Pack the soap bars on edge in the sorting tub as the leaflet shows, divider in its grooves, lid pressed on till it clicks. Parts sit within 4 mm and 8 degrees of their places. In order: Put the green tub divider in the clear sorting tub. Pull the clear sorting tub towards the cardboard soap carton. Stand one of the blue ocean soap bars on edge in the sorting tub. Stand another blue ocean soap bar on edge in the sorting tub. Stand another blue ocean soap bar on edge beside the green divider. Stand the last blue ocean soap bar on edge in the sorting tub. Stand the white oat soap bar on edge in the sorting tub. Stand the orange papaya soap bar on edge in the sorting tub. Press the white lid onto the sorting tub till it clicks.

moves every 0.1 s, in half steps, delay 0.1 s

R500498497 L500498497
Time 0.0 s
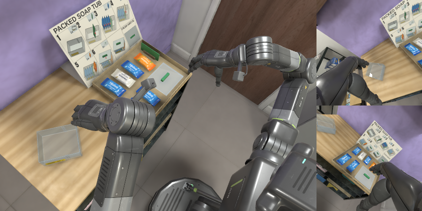C562 R563657368500600500413500549096t515488623i521606624m504606625r487607622l472604602e653643373 L478642307500600500588500452096t515512623i521394624m504394625r487393622l472396602e492628224

R500500497 L500500497
Re503496500 Le500496497
Re507490499 Le500490494
Re510484499 Le500482492
Re510484499 Le500482492
R501498496e510482499 Le501480493
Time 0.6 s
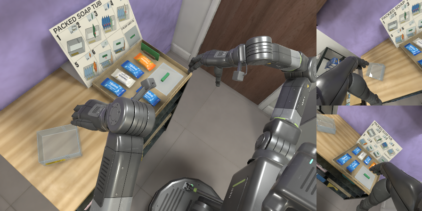C562 R563657368500600500413500549096t515488623i521606624m504606625r487607622l472604602e654641373 L478642307500600500588500452096t515512623i521394624m504394625r487393622l472396602e492626223

Re508486500 L500500497e500484494
R500496497 L500496497e501488499
Le501492499
L500500497
L500496497
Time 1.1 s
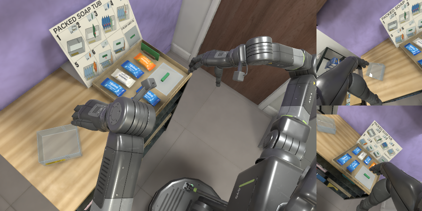C562 R563657367500600500413500549096t515488623i521606624m504606625r487607622l472604602e656638373 L478642307500600500588499452096t515512623i521394624m504394625r487393622l472396602e492623221

hold
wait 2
E496512
E488537
E478565
E473579
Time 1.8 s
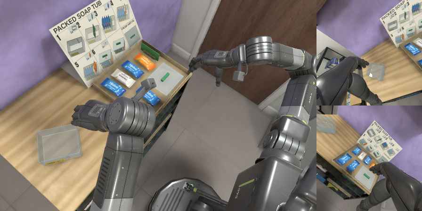C562 R563657368500600500413500549096t515488623i521606624m504606625r487607622l472604602e656638373 L478642307500600500588500452096t515512623i521394624m504394625r487393622l472396602e492622221

E476571
hold
hold
hold
hold
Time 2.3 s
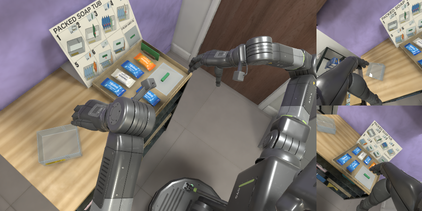C562 R563657368500600500413500549096t515488623i521606624m504606625r487607622l472604602e656638373 L478642307500600500588500452096t515512623i521394624m504394625r487393622l472396602e492622221

hold
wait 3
L504500498501500498500
L509502502505502494500
L514504508509502489500e498504496
L520506513514502483500e498502493
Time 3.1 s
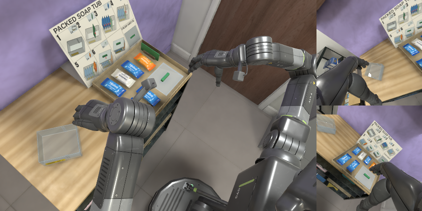C562 R563657368500600500413500549096t515488623i521606624m504606625r487607622l472604602e656638373 L479642308503600502587499451096t515512623i521394624m504394625r487393622l472396602e492623221

L529508518517502478500e497502490
L537510521521502471500e496504489
L544508525524502463500e494508488
L552504528528500455500e494508485
L559498529530498450500e494508485
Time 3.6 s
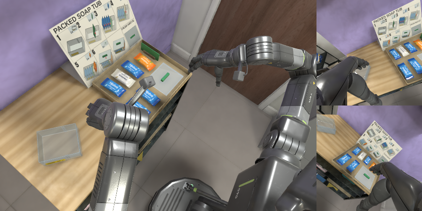C562 R563657368500600500413500549096t515488623i521606624m504606625r487607622l472604602e656638373 L488644314525595517585487448096t515512623i521394624m504394625r487393622l472396602e491624219

L566490529533496442500e493508479
L569478529534494435500e492514478
L569466526535490426500e490518477
L563452524536486416500e491514475
L554438519535480408500e491516470
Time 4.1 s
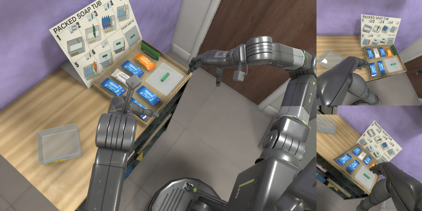C562 R563657368500600500413500549096t515488623i521606624m504606625r487607622l472604602e656638373 L505639323566563542573460445096t515512623i521394624m504394625r487393622l472396602e490626214

L540424517532476401500e492514471
L521414512527474394500e492518471
L499408507525472387500e494518469
L472404503523468381500e495520468
Re500502500 L444410497520466375500e493520467
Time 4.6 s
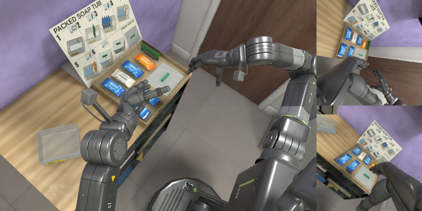C562 R563657368500600500413500549096t515488623i521606624m504606625r487607622l472604602e656638373 L511617327575485564534426443096t515512623i521394624m504394625r487393622l472396602e488630207

L418424491518464371500e493520467
L394440485514464369500e495518468
L381464483511464366500e497512472
L376486483508464364500
L382512485504462363500
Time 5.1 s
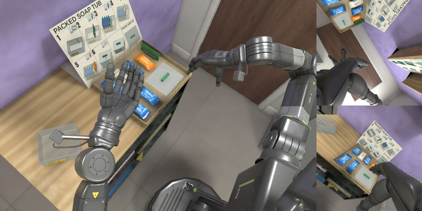C562 R563657367500600500413500549096t515488623i521606624m504606625r487607622l472604602e656638373 L486600326501430571469432434096t515512623i521394624m504394625r487393622l472396602e487634200

L396536489503464364500
L413556490500462368500
L432576487499460372500
L448594479497458378500e505480509
L459610468496456379500e505482504
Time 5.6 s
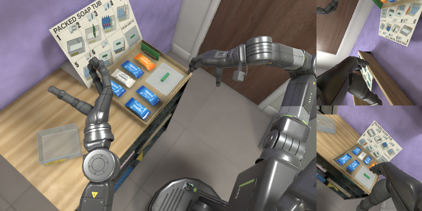C562 R563657368500600500413500549096t515488623i521606624m504606625r487607622l472604602e656638373 L461614323421476557445486418096t515512623i521394624m504394625r487393622l472396602e487632199

L465618454496452385500
L469618442497450388500
L474622436497450394500
L482612432498452399500
L492606435499456408500
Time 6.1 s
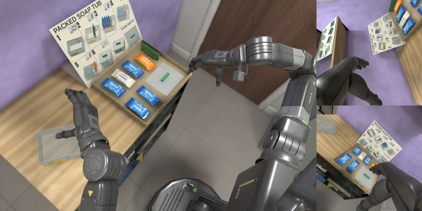C562 R563657367500600500413500549096t515488623i521606624m504606625r487607622l472604602e656638373 L453646310421557523486520403096t515512623i521394624m504394625r487393622l472396602e487632199

L501594437500458413500e493542487
L510582442498462422500e493544489
L517570447496468431500
L519556454497472439500
L521544461497476449500
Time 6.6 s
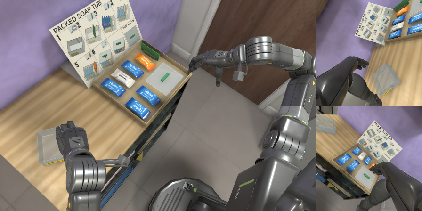C562 R563657368500600500413500549096t515488623i521606624m504606625r487607622l472604602e656638373 L456668296470595504529514405096t515512623i521394624m504394625r487393622l472396602e486641195

L519532469497482459500e499522492
L517524475498486468500e498524496
L512516481499490476500e499516494
L508510486498494486500
hold
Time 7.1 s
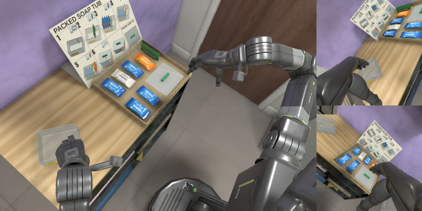C562 R563657367500600500413500549096t515488623i521606624m504606625r487607622l472604602e656638373 L461676290499600501543501410096t515512623i521394624m504394625r487393622l472396602e485646193

L501500496498500499500
hold
hold
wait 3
L501496496
hold
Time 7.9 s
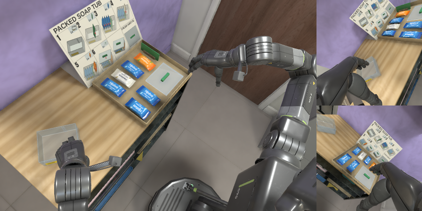C562 R563657367500600500413500549096t515488623i521606624m504606625r487607622l472604602e656638373 L462676290500600500544500410096t515512623i521394624m504394625r487393622l472396602e485646193

L501496496
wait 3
R499500494497500500500
R496502489492500504500
R492504484482500506500
R487504477474502510500
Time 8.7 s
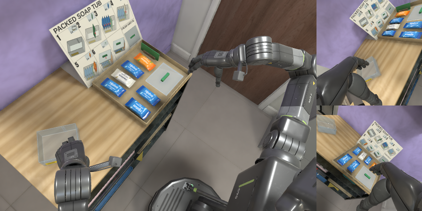C562 R563657367499600498413501549096t515488623i521606624m504606625r487607622l472604602e656638373 L462676289500600500544500410096t515512623i521394624m504394625r487393622l472396602e485646192

R484504472464502513500
R480504464458504515500e506518499
R477500459448504518500e506524499
R470492454438506520500e504528501
R467484451430508521500e500536503
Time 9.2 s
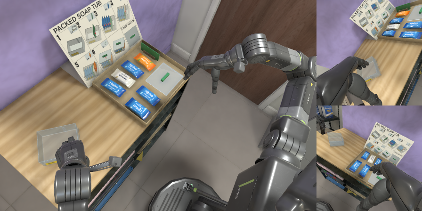C562 R558658359489594469413506550096t515488623i521606624m504606625r487607622l472604602e657642373 L462676289500600500544500410096t515512623i521394624m504394625r487393622l472396602e485646192

R465470454421510522500
R462458457413512523500
R460444466405514524500e495550503 Le500502500
R458432479397516521500e492554504
R458422498390518520500e483560505
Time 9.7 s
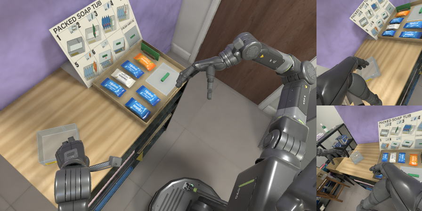C562 R549650347470552420415524547096t515488623i521606624m504606625r487607622l472604602e657651374 L462676289500600500544500410096t515512623i521394624m504394625r487393622l472396602e485646192

R459416516384518515500e485554503
R459420536377516510500e479554504
R458422556374514505500e473548505
R458434576368510500500e468548505
R455450592366506496500e468544505
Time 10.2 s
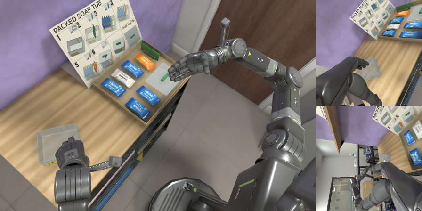C562 R538627352457462418416550521096t515488623i521606624m504606625r487607622l472604602e652663375 L462676289500600500544500410096t515512623i521394624m504394625r487393622l472396602e485646192

R452470600362502491500e463542504
R448490604363496486500e461536505
R443512601363492483500e458532505
R436532594361488479500e457524507
R432550579362484478500e454520507
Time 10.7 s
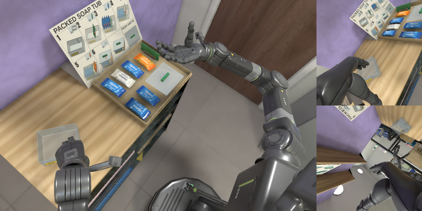C562 R526620380449414497421547460096t515488623i521606624m504606625r487607622l472604602e643673376 L462676289500600500544500410096t515512623i521394624m504394625r487393622l472396602e485646192

R428562563360478474500
R426572539363476473500
R428572517364474472500
R431572494367476469500
R438568479369478463500
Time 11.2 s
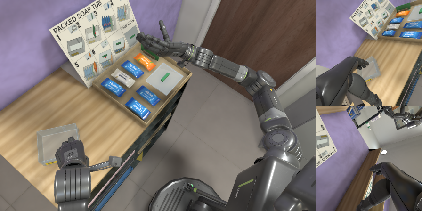C562 R507637396429467562437490423096t515488623i521606624m504606625r487607622l472604602e631675378 L462676289500600500544500410096t515512623i521394624m504394625r487393622l472396602e485646192

R447566463374482459500e453464511
R461564459384488454500e459458511
R477562459400496449500e461456510
R493562467417502444500e465456508
R509556476433506442500e469456506
